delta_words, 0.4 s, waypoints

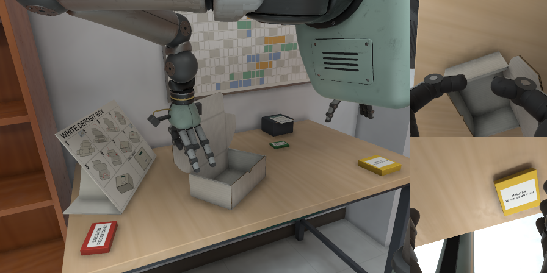R 501 319 1001, 4 100 3, 99 -5 13, 126, tips 0 -74 145, 23 73 146, 0 73 147, -23 72 146. L -75 306 714, -7 99 12, -54 -14 83, 22, tips 0 21 129, 23 -102 129, 0 -19 130, -23 -102 129. Base. Camera 511, -2 35 94, 100 6 0

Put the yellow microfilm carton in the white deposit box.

R right 63 down 49 near 15 tipnear 2 ccw 13 tipleft 2 close 14t500509503i500493501m500494501r500495501 L right 0 open 1t500500500m500500500r500500501 B500500500
